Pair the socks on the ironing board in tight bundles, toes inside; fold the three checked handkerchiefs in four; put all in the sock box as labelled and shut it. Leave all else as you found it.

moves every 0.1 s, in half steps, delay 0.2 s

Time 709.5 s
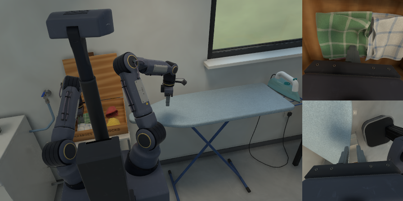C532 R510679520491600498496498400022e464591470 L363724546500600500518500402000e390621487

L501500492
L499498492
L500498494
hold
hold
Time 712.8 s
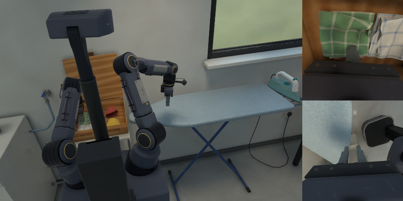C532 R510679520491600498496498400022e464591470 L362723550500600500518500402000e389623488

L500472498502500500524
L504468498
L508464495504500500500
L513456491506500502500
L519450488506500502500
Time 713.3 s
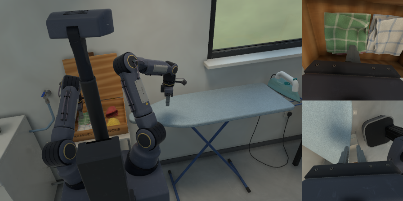C532 R510679520491600498496498400022e464591470 L363715550500600502518502402003e390618485

L527442486506500502500
L531438484506500502500
L535432483506500502500
L535432483
L521458488502500500500
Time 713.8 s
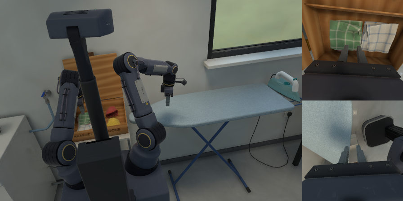C532 R510679520491600498496498400022e464591470 L370700547498600508518508402024e395606476

L506486494
hold
hold
L506472502505512508540
L510448503509522515540
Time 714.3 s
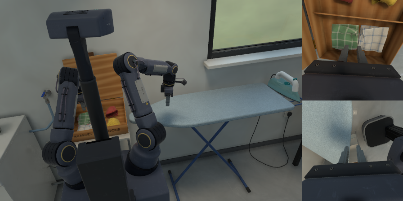C532 R510679520491600498496498400022e464591470 L372694545498600509518509402024e396603472

L512434505512526519540
L511438507512526521540
L511438509512526521540
L509442511510526519540
L509440513510526519500
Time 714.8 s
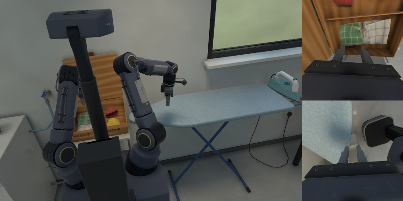C532 R510679520491600498496498400022e464591470 L375680548485597520494519402060e402597464

L509442515512524519500
L509444515512524519500
L509442517512526519500e516492479
L509444517512526519500
L510444519512526519500
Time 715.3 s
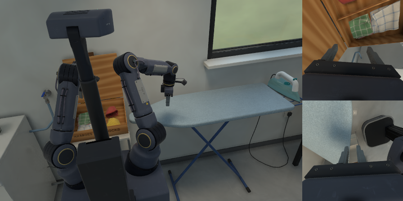C532 R510679520491600498496498400022e464591470 L378666552476591532470525408085e404594458

L508444521512526519500
L508446521510526519500
L510446523512526519500
L508448525512524519500
L506448528512524519500
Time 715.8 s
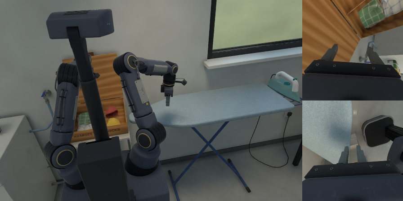C532 R510679520491600498496498400022e464591470 L381650558470582549442525423085e406591452

L506448532512526519500
L505448538512526519500
L503450542512526519500
L505452544512526519500
L504452546512526519500
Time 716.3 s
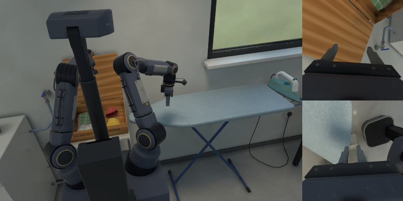C532 R510679520491600498496498400022e464591470 L382638567469571563424521439085e405590451

L504450550512526519500
L502450554512526519500
L502454554512526519500
L500454556512526519500
L501452558514526519500
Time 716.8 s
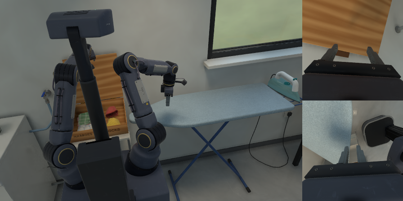C532 R510679520491600498496498400022e464591470 L383624582475559577408509463085e400593458

L500458554511524517500
L500472532507516511500
L499488510
L502496498
hold
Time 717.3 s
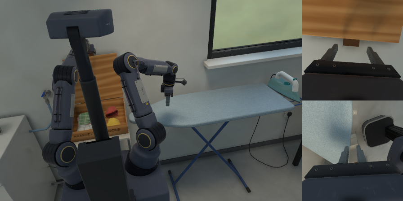C532 R510679520491600498496498400022e464591470 L384616594482550584402499479085e395598466

hold
hold
L500500498502500500489
L498502502
L498504506
L497504508
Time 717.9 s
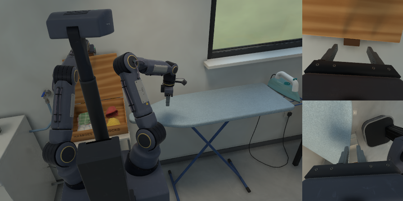C532 R510679520491600498496498400022e464591470 L384616594482549585402500479085e395598466

L497504508
L496504506
L498504506
L498504506500500498500
L497504508
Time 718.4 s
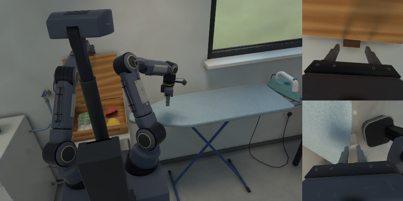C532 R510679520491600498496498400022e464591470 L383618597482550585402500479074e395600469

L497502508
L499504508
L498504506
L496504506
L496502506
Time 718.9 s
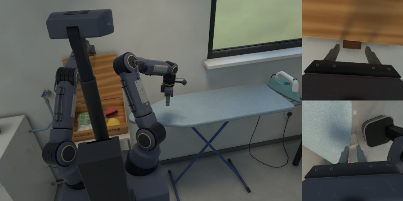C532 R510679520491600498496498400022e464591470 L383619599482550585402501479074e394602472

L496504506
L499504508
L499504508
L498504506
L496504506
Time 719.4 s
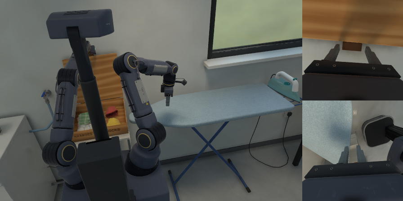C532 R510679520491600498496498400022e464591470 L382621602482550585402500479074e394605475

L497504508
L497504508
L498504506
hold
hold
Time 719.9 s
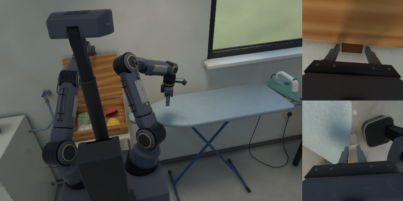C532 R510679520491600498496498400022e464591470 L382622605482550585402500479074e393609478

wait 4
L498496496
hold
hold
hold
L500498496500498500497
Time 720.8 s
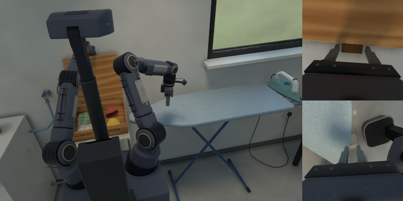C532 R510679520491600498496498400022e464591470 L382622605482550585402500479074e393609478

hold
hold
L500498498500502500497
hold
L498500496500500500497
hold
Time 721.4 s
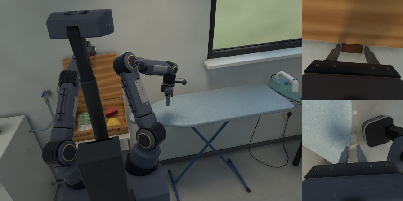C532 R510679520491600498496498400022e464591470 L382622605482550585402500479068e393610479

L500498496502500500497
hold
L500498496500500500497
hold
L498498496500500500497
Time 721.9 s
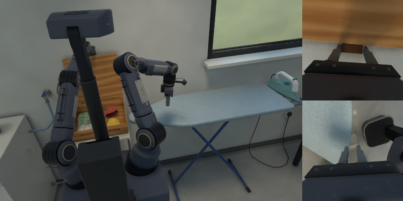C532 R510679520491600498496498400022e464591470 L382622605482549585402501479060e393609478

hold
L498498496500500500497
L498498496500500500497
L498498496500500500497
L498498496500500500497
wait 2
L498498496500500500497
hold
L499498490
L502496476498498500500
L507494457494498498500
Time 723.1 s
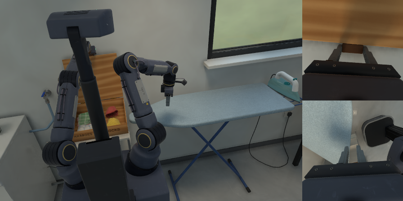C532 R510679520491600498496498400022e464591470 L382622605482550585402500479060e393609478

L510496445490498497500
L511498439488500497500
L513500433488498497500
L516504425486498497500
L518508418484498495497
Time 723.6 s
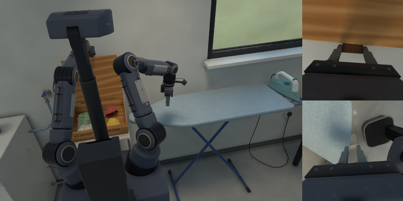C532 R510679520491600498496498400022e464591470 L384621591483556581402500480060e394598466

L519512414482500495497
L522516416484500495500
L522520416484500497500
L524524418482500497500e502476446
L524530418482502497500e500478448
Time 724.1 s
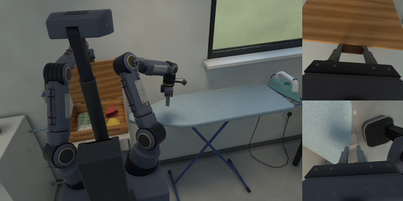C532 R509679520491600498496498400022e464591470 L388624570484567573402501478060e394587449

L526534418482502497500
L522538420482502497500
L522540424484502497500
L521542430484502497500
L521544436484502497500
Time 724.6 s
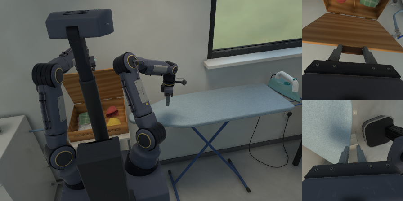C532 R510679520491600498496498400022e464591470 L393632548486577562403501478060e391582434

L519544440486502499500
L516544443486502499500
L514542451486502499500
L513536461490500499500
L510526473492500501500
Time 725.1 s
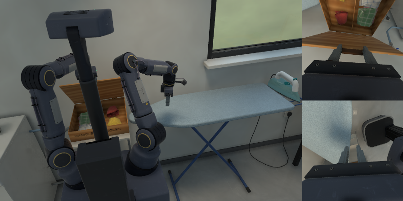C532 R510679520491600498496498400022e464591470 L397644533490585552402501478060e387581427

L505512488
L504502498
hold
hold
L503508492500502502500
L507518483500502504500
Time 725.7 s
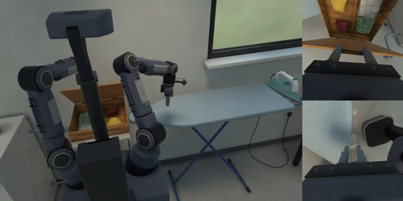C532 R510679520491600498496498400022e464591470 L398648529490587549402501478060e387580425

L506524477
L506524479500502504500
L506524479
L504524480
L504524480
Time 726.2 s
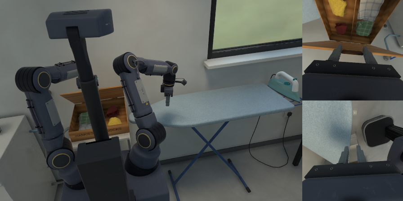C532 R510679520491600498496498400022e464591470 L399654524490586550402500479060e385580422

L504526480
L504526480
L505528482
L503528482
L503528482
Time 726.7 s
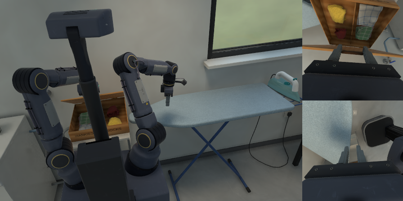C532 R510679520491600498496498400022e464591470 L400661518490586550402500479060e385580420

L503528482
L503530482500500504500
L501530482
L501530484500500502500
L501530484
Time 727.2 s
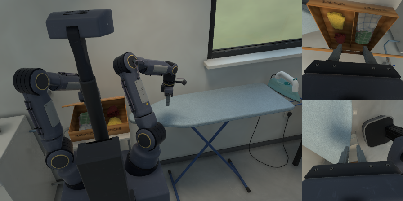C532 R510679520491600498496498400022e464591470 L401670514490586550402500480060e387580419

L501530484
L501530484
L501532484
L501530486
L501530486
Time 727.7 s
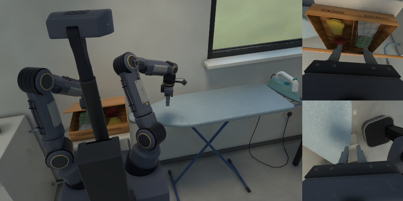C532 R510679520491600498496498400022e464591470 L401678510490586551402500480060e391580421

L501532488500500504500
L499532488
L499532488
L499532488
L499532488
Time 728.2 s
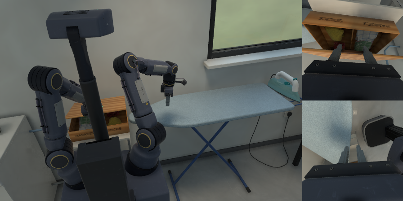C532 R510679520491600498496498400022e464591470 L402687507490585552402500480060e399581424

L499532490
L499534490
L499534492500498502500
L499532492
L499530492
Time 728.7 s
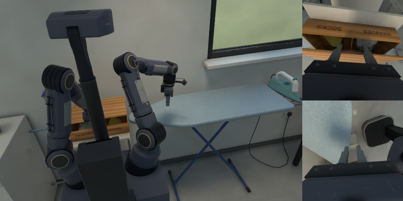C532 R510679520491600498496498400022e464591470 L402696505490585552402500480060e410584429

L500518494
hold
L498500496
hold
hold
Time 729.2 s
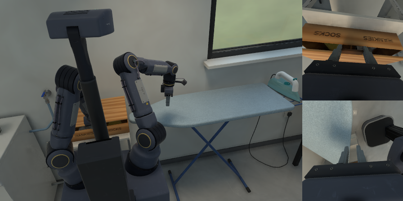C532 R510679520491600498496498400022e464591470 L402702505489585552402500480060e415586432

hold
L500500494
L500504494
L499506492
L499506492
L499506492
L500506494498498502500
